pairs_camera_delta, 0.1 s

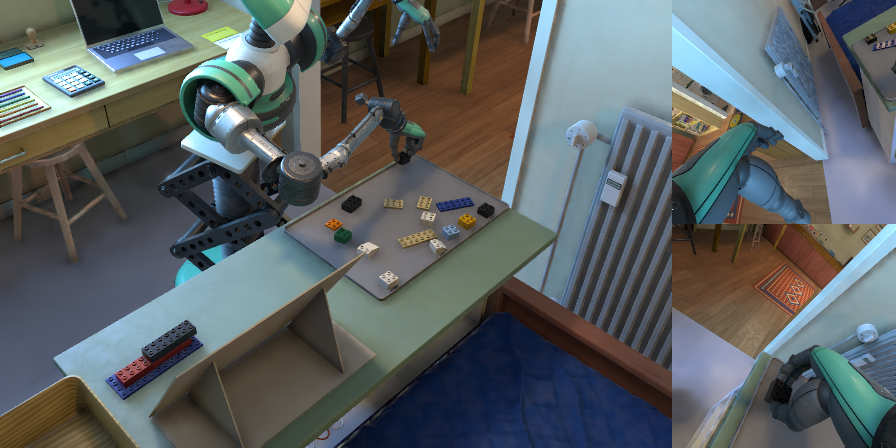R 184 -191 1897, -2 77 64, 74 -42 52, 25, tips 15 26 124, 23 67 125, 6 67 125, -10 40 61, -21 40 55. L 234 -539 2066, -1 77 64, -92 -25 29, 96, tips 15 12 123, 21 -106 124, 4 -106 125, -13 -107 122, -28 -104 102. Base. Camera 1115, 1 -77 -64

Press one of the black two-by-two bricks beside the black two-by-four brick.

R: position x=-21 y=+4 z=-39 rotation rx=+0.0 ry=+0.0 rz=+0.0 grip=-15 thumb thumb_x=+4 thumb_y=+34 thumb_z=-13 index index_x=-2 index_y=-17 index_z=-6 middle middle_x=-1 middle_y=-18 middle_z=-8 ring ring_x=+0 ring_y=+0 ring_z=-2 little little_x=+1 little_y=-1 little_z=-1 | L: position x=+0 y=+0 z=-1 | base forward=+0 left=+0 turn_left=+0.0
